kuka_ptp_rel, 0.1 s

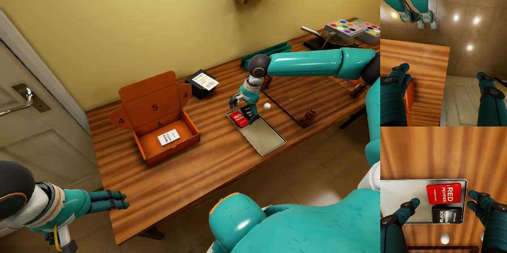R joints 82 80 -80 103 95 -76 42, 449 -338 60, 0 1 -100, 100 -3 0, 94, tips 0 -56 145, 12 55 146, -12 55 146. L joints 77 86 -46 129 107 -98 -27, 331 269 194, -1 0 -100, 1 100 0, 126, tips 0 75 146, 12 -74 147, -12 -74 147. Torso joints 479. Base. Camera 164 101 631, 49 -30 -82, -54 -84 -1

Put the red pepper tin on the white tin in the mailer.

R: PTP_REL {A1 -0.35, A2 -0.17, A3 -0.20, A4 0.25, A5 -0.61, A6 0.37, A7 0.48}
R: GRIP(93.2)
L: PTP_REL {A1 0.01, A2 0.04, A3 0.03, A4 0.08, A5 0.03, A6 0.01, A7 0.05}
